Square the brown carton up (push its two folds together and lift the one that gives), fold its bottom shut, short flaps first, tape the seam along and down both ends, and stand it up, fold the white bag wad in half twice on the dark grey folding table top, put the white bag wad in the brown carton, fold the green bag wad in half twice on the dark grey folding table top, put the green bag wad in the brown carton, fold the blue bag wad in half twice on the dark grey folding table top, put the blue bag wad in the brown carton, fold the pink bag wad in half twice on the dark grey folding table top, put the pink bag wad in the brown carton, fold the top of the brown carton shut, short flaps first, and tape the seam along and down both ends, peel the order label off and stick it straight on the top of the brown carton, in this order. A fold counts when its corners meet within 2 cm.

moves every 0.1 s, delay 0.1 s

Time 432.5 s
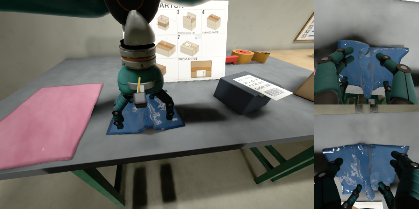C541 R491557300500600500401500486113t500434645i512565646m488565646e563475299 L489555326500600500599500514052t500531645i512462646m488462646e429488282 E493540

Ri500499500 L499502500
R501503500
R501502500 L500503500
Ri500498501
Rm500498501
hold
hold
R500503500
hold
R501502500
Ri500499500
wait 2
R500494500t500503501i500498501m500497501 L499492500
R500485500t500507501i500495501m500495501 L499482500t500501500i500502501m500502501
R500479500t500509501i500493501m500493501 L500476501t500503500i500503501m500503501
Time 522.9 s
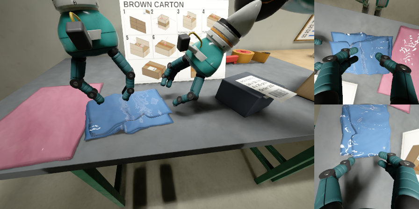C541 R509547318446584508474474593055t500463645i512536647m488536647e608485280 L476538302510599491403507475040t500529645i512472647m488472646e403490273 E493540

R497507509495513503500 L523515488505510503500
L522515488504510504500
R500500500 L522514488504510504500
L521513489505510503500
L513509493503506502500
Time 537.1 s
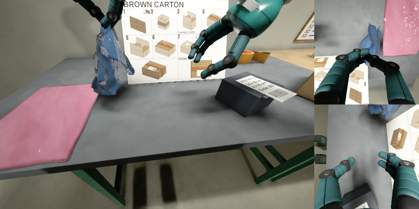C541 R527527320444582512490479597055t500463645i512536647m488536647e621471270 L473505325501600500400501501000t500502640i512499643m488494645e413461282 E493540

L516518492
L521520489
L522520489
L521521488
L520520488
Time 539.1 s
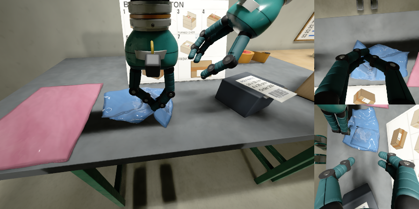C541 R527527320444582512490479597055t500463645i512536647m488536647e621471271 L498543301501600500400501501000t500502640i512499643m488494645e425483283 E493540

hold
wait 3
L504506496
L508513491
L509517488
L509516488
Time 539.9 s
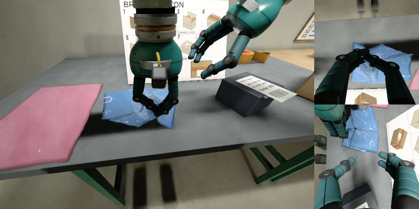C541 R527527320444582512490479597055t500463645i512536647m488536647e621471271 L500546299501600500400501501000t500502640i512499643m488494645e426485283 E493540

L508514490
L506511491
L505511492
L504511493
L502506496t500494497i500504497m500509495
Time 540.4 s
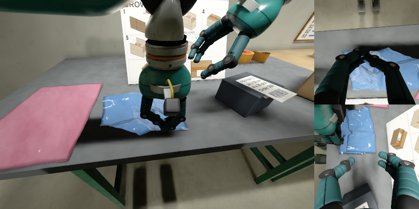C541 R527527320444582512490479597055t500463645i512536647m488536647e621471271 L504554293501600500400501501000t500502640i512499643m488494645e429490282 E493540

Lt500510503i500490502m500494500
L500500500t500521505i500483503m500484501
Lt500523505i500482503m500483501
Li500486502
Lt500506501m500494501
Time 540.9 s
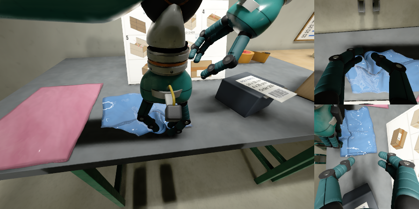C541 R527527320444582512490479597055t500463645i512536647m488536647e621471271 L504555293501600500400501501023t500522645i512482646m488480646e430491282 E493540

Lt500501500m500498500
hold
hold
L500500499
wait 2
L500499500
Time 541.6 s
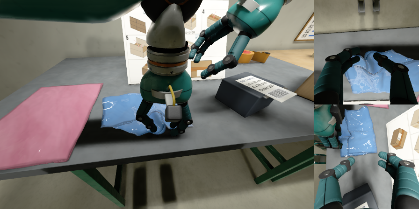C541 R527527320444582512490479597055t500463645i512536647m488536647e621471270 L504555292501600500400501501030t500524645i512477647m488477646e430491282 E493540

hold
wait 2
L500500499
L500498499t500504500i500495500m500496500
L500488498t500513500i500487500m500487500
L500477498t500521500i500479500m500480500
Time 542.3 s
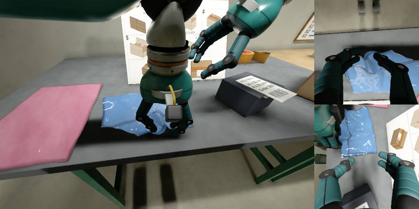C541 R527527320444582512490479597055t500463645i512536647m488536647e621471271 L504554292501600500400501501032t500525645i512476647m488476646e430491282 E493540

L499474498t500525500i500475500m500475500
L496476498t500523500i500476499m500476500
L486481501i500484499
L476487504
L470491505
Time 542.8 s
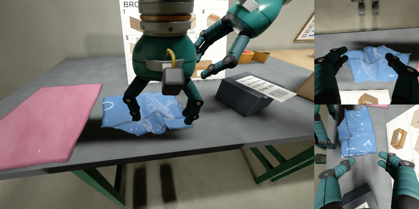C541 R527527320444582512490479597055t500463645i512536647m488536647e621471270 L501542292501600500400501501094t500556646i512445647m488445647e426484283 E493540

L468492506
L468493507e471489492
L468493506
L467492506
L469493506
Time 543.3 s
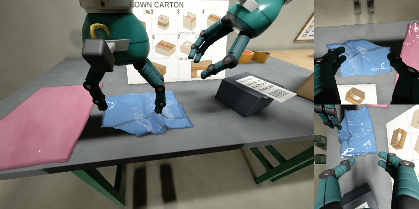C541 R527527320444582512490479597055t500463645i512536647m488536647e621471270 L484537295501600500400501501099t500559646i512442646m488442647e411480279 E493540

L481496504
hold
hold
hold
hold
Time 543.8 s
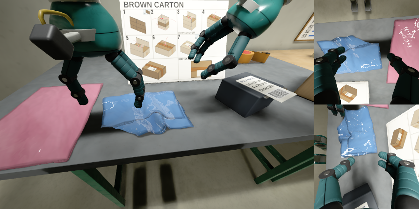C541 R527527320444582512490479597055t500463645i512536647m488536647e621471270 L476536297501600500400501501099t500559646i512442646m488442647e403478276 E493540

hold
R499501498503487495500t500508500i500492500m500492500 L500500500500509500500t500490500i500509500m500509500
R499502496506474490500t500512500i500488500m500488500 L501500500501517499500t500486500i500513500m500512500
R498503496507469488500t500512500i500488500m500488500 L501501500501520498500i500513500m500512500
R498503496507468487500t500503499i500497499m500497499 L501501500500521498500i500512500m500512500
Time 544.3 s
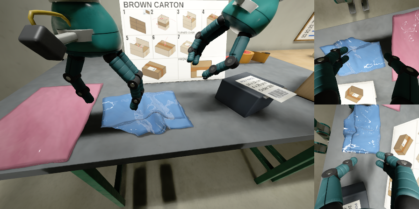C541 R526528318451587504465476590039t500472645i512528647m488528647e619472273 L476536297502600501401502517080t500548646i512451646m488451647e403478276 E493540

R499502496508468487500t500512497i500491498m500491498 L501501499500521499500i500512500m500512500
R499502496508468488500t500503499i500497499m500497499 L501500500501520499500t500497500i500512500m500512500
R498503495507469488500t500512497i500490498m500490498 L502500500501520499500t500494500i500512500m500512500
R498503495507469487500t500497502i500501501m500501501e480493515 L502501499501520499500t500492500i500512500m500512500
R498503495508469487500t500504500i500497500m500497500e480492514 L502501499501520498500t500489500i500512500m500512500
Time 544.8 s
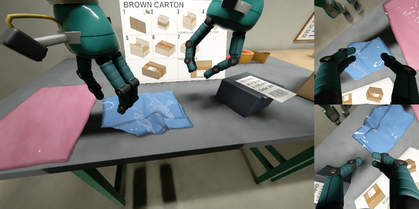C541 R526530315473596493416480550018t500483643i512518645m488518645e609471282 L477536297504600500415504553056t500542646i512469647m488468647e403477276 E493540

R498503495508468488500t500494503i500504502m500504502e482494512 L501501500500520498500t500488500i500506500m500510500
R498504494507468491500t500496501i500503501m500503501 L501502499500520499500t500488500i500505500m500505500
R498504494506468494500 L502501499501520499500t500488500i500504500m500503500
R498504495504467497500 L503501500501520499500t500494499i500507499m500506499
R499504495503466500500 L503502500501520499500t500497500i500502500m500501500
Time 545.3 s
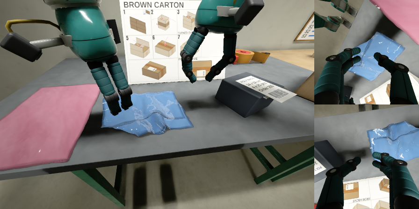C541 R525532313493600497401493490027t500478645i512522646m488521647e601469288 L478537296507600500442505581028t500524646i512479646m488479647e402477275 E493540

R499504495502465501500 L503502500500520498500t500493498i500504499m500505499
R499505495502465502500 L504502500500519499500t500485495i500509497m500509497
R499505495502466502500 L505503500501514499500t500499500i500498500m500498500
R499505495502466502500e501499500 L506503499501508499500i500496501
R498504495502465501500 L507504499500505500500i500494502m500494502
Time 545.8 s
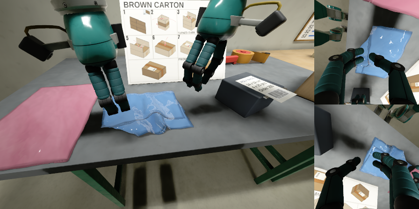C541 R525534310492600497427492432027t500477645i512522647m488522647e601471288 L480538296509600498470505595014t500516644i512484645m488484645e403478276 E493540

R498504496502465501500 L508505499500505500500
R498505496502466502500 L509505500500504500500
R497506495502467502500 L509505500500504499500
R496507495502471502500 L509505500500505499500
R494508495501478501500 L509506499500505500500
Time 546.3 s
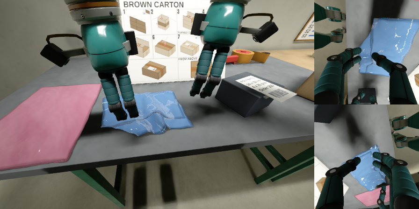C541 R523537307492600496482494402027t500477645i512522647m488522647e600471288 L485541296510600497478505598023t500520645i512480647m488480647e407479278 E493540

R492509494501486501500 L509506499500505500500
R490510493500491500500 L509506500501504500500
R489511493500493500500 L509506500501505500500
R488512494500494501500 L509505500500505499500
R488512494500495501500 L506503500
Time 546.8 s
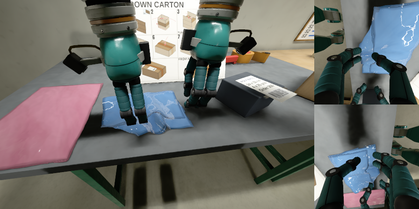C541 R518542304491599495505495400027t500477645i512522647m488522647e597475290 L490544295509600497488504599023t500520645i512480647m488480647e412482279 E493540

R488511495500495500500
R492506497
hold
hold
hold
R500500500
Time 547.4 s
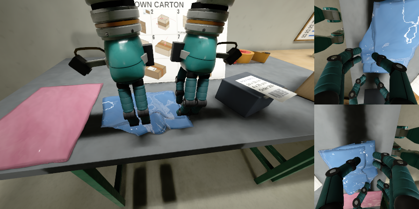C541 R514546302492599494511495401027t500477645i512522647m488522647e593478291 L491544295510599497489504599023t500520645i512480647m488480647e413482280 E493540

hold
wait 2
R501514499 L502514498t500499500i500502500m500502500
R501527499 L503527496500500501500t500493498i500506498m500506498
R500525499 L503525497t500498499i500502499m500503499
R500514500 L502514500t500493498i500506498m500506498
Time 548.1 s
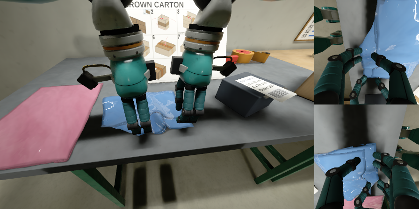C541 R515553302492599494511495401027t500477645i512522647m488522647e593481290 L492552294509600496489505599016t500517644i512483646m488483646e414486279 E493540

R500509500 L500510500t500503501i500498501m500498501
R500508499e499501500 L500508499
R500505499 L500504500t500504502
hold
Rt500498501
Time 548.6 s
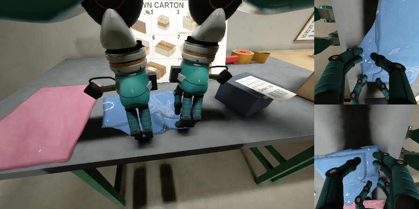C541 R514556302491599495510496401026t500478644i512522647m488522647e592483290 L492555294509600497489504599017t500517645i512484646m488482646e415488279 E493540

Lt500503501i500497501
Rt500498502
Lt500504502i500497502
Rt500497502 Li500496502
R501504499500500500500 Lt500504502
R501503499 L499503500
Lt500505502
Li500496502
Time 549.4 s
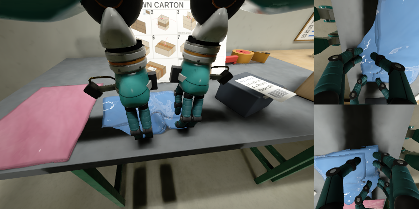C541 R514556302491600496510497401027t500477645i512522647m488522647e593483290 L492555294509600497489504599018t500518645i512483646m488482646e415488279 E493540

Rt500497501
Lt500505502i500495502
hold
Lt500506501
Rt500497501
R500503500500500500500 L499503500500500500500
R500503500501500500500t500503501i500496500m500496500 Lt500498501i500502501m500504500
Rt500505500i500495500m500495500 Lt500496500i500504500m500505500
Rt500505500m500495500 Lt500495500i500505500
R501504499t500506500i500495500m500495500 Lt500494500i500506500m500505500
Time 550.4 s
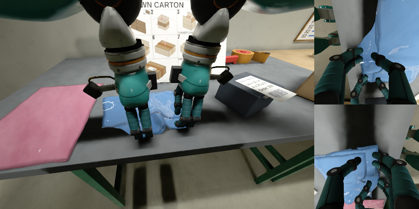C541 R514556302490600498510499401023t500480646i512520647m488519647e593483290 L492555294509600497489504599016t500518646i512484647m488485647e414488279 E493540

Rt500505500i500495500m500495500 Lt500495500i500505500m500505500
R501503499t500505500i500495500m500495500 L500504500t500495500i500505500m500505500
Rt500504500i500495500m500495500 Lt500495500i500505500m500505500
Rt500504500i500495500m500495500 Lt500495500i500505500m500505500
Rt500504501m500495500 Lt500500499i500505500m500506500
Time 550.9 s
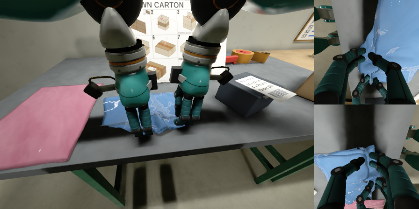C541 R514556302491600498510499401009t500487645i512513646m488513647e593483290 L492555294509600497489504599004t500512646i512491646m488490647e415488279 E493540

R501504499i500495500m500494499 L499504500t500501499i500505500m500507499
Rt500504500i500495500m500494499 L499503500i500505500m500507499
R501504500t500499500i500495500m500494499 Li500505500m500507499
R501504500i500494500m500494500 L499504501t500495499i500503499m500505498
Ri500494499m500493499 Lt500484493i500510495m500512494
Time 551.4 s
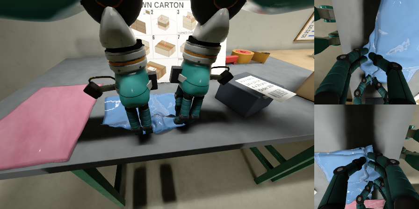C541 R514556302490600498511499401000t500491646i512508647m488508647e593483290 L492555294509600497489504599000t500513645i512497647m488496647e415488279 E493540

R501503500i500494500m500493499 Lt500475487i500516490m500518489
Rt500504498i500496498m500494497 L499503500t500474485i500518489m500521488
Rt500515494i500489495m500487494 L499503500i500518490
Rt500524487i500482490m500481489 Lm500519490
Rt500526485i500480489m500479488 L499504500t500477487
